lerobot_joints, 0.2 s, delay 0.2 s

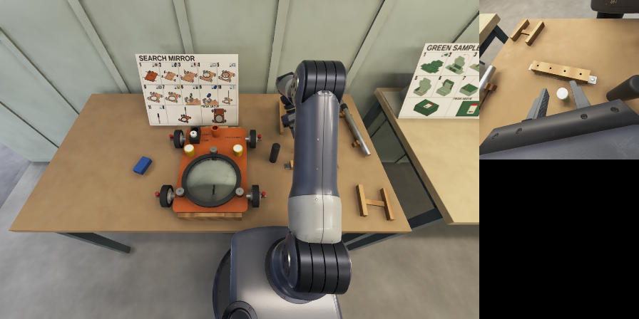R joints 2 65 56 -22 99 -28, 512 -102 88, -62 -35 -70, -50 86 1, 44. Torso joints 463. Base. Head 0 57. Camera 11 153 716, 54 0 -84, 0 -100 0
{"j1.pos": 2.3, "j2.pos": 64.5, "j3.pos": 56.1, "j4.pos": -22.5, "j5.pos": 99.1, "j6.pos": -28.1, "grip.pos": 40, "t1.pos": 462.9, "forward.pos": 0.0, "left.pos": 0.0, "turn_left.pos": 0.0, "pan.pos": 0.0, "tilt.pos": 57.0}

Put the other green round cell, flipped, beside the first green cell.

{"j1.pos": 2.3, "j2.pos": 68.2, "j3.pos": 56.2, "j4.pos": -22.3, "j5.pos": 95.5, "j6.pos": -26.6, "grip.pos": 40, "t1.pos": 462.9, "forward.pos": 0.0, "left.pos": -0.2, "turn_left.pos": 0.0, "pan.pos": -0.1, "tilt.pos": 57.0}
